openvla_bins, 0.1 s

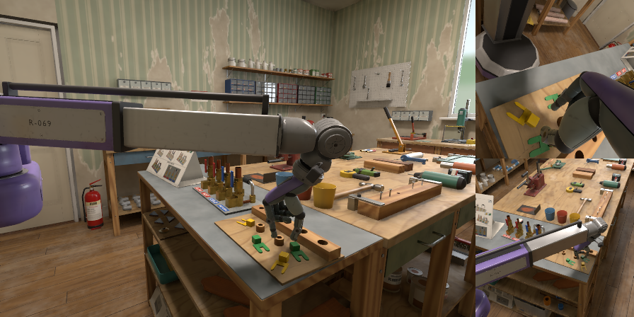R 101 166 537, 12 99 11, -86 5 51, 13, tips 15 25 122, 15 70 123, 6 36 87, -9 31 78, -19 32 71. Base. Camera 323, 0 -98 -18

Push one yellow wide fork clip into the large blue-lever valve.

128 134 127 128 128 128 34 128 128 128 128 128 128 128 128 128 128 128 128 128 128 128 128 128 128
